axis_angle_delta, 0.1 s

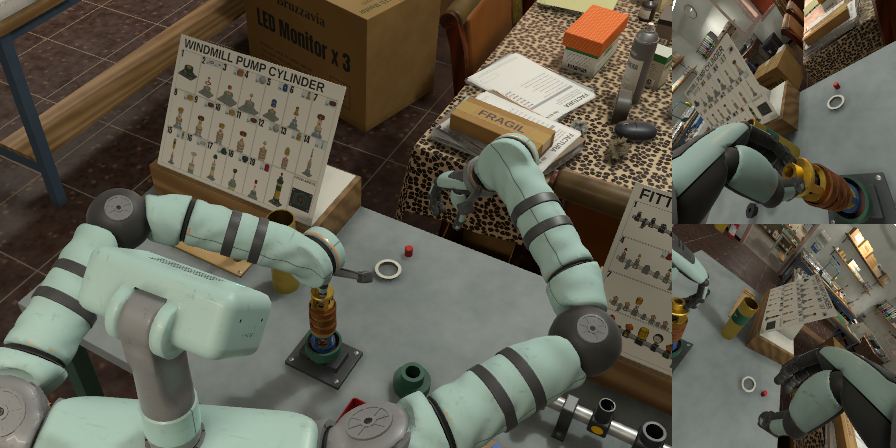R 548 -330 321, 0 0 -100, 77 64 0, 33, tips 13 17 104, 20 62 106, 5 62 105. L 465 -120 214, 0 0 -100, -98 -18 0, 13, tips 14 -27 104, 20 -53 105, 5 -51 105. Base. Camera -414 -245 1214, 72 8 -69, 10 -100 -1

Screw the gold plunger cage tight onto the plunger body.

right position: 0.0 0.1 0.0; rotation: -0.95 0.28 -0.16 0.1; gripper: 3.3; thumb: 0.0 0.0 0.0
left position: 0.0 0.1 -0.1; rotation: -0.02 0.00 -1.00 26.0; gripper: 0.0; thumb: -0.2 -1.1 -0.3; index: -0.1 0.6 -0.2; middle: 0.0 0.4 -0.2
base: 0.0 0.0 0.0
